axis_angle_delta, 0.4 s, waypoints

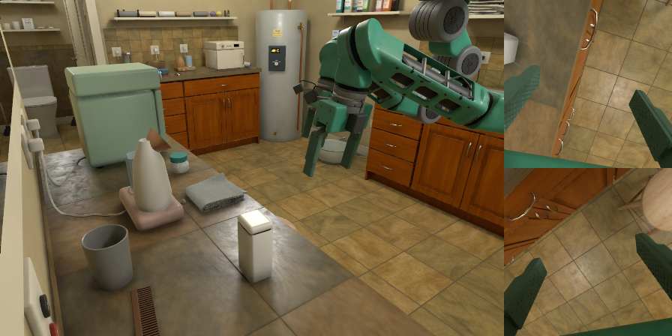R 395 -235 141, 28 4 -96, -14 -99 -8, 104. L 507 29 175, 14 -10 -99, -96 -25 -11, 104. Base. Camera 880 589 459, -31 -86 -40, -94 34 -1

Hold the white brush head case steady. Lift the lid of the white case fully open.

right position: 6.0 11.0 -3.2; rotation: -0.04 -0.97 0.25 17.4; gripper: 9.7
left position: 5.5 2.2 0.9; rotation: -0.19 -0.14 0.97 25.8; gripper: 9.7
base: 0.0 0.0 0.0
